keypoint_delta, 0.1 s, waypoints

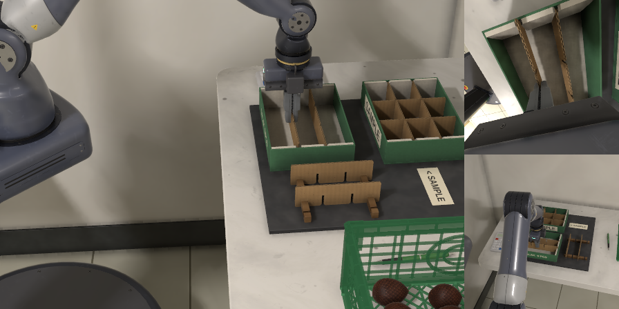R 98 858 1297, -1 100 0, 100 1 6, 2. Camera 1659, -1 59 81, 100 2 0

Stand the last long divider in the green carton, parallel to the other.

R501510499504501501495501500
